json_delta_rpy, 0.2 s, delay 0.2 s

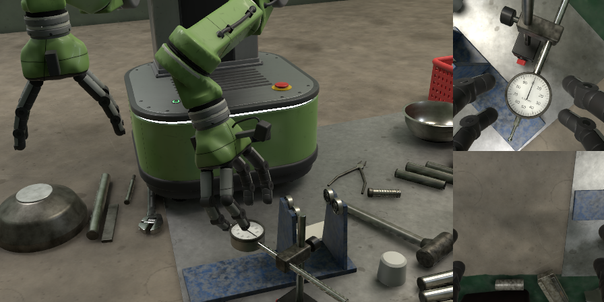R 446 -334 347, 0 0 -100, 0 100 0, 126, tips 18 -74 147, 18 74 147, -18 74 147, -18 -74 147. L 555 -86 217, 24 25 -94, 72 -70 0, 61, tips 18 38 147, 18 -38 147, -18 -38 147, -18 38 147. Camera 1178 -258 648, -87 20 -45, 25 97 -5

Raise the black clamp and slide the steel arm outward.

{"left": {"position": {"x": 0.2, "y": 0.0, "z": -16.4}, "rotation": {"roll": -0.1, "pitch": 0.0, "yaw": -0.2}}}
